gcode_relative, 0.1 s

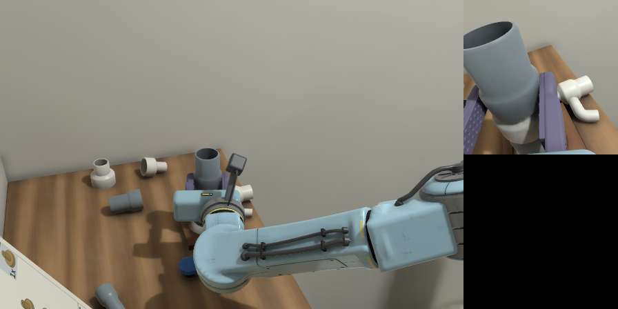R 616 -123 108, -26 -97 2, -97 26 -1, 47. Base. Camera 825 607 625, -25 -81 -52, -95 30 0

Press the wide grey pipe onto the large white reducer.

G91 G1 X0.0 Y0.0 Z0.1 A0.2 B-0.5 C-0.1 S37.1
